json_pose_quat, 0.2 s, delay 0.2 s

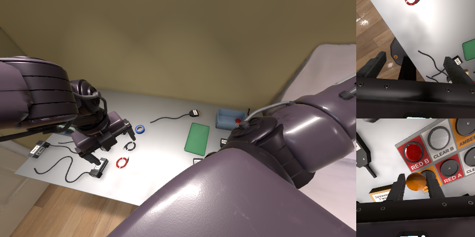R 26 -498 864, 0 0 -100, -98 -21 0, 38. L 374 -37 1121, 0 0 -100, 0 -100 0, 110. Base. Camera 107 -56 1494, 45 -44 -78, -69 -72 0
{"right": {"position": [0.026, -0.498, 0.864], "rotation": [0.000, -0.776, 0.630, -0.002], "gripper": 0.038}, "left": {"position": [0.374, -0.037, 1.121], "rotation": [0.001, -1.000, 0.000, 0.001], "gripper": 0.110}, "base": [0.000, 0.000, 0.000]}

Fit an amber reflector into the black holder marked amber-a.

{"right": {"position": [-0.008, -0.475, 0.847], "rotation": [0.001, -0.779, 0.627, -0.001], "gripper": 0.027}, "left": {"rotation": [0.001, -1.000, 0.000, 0.000]}}
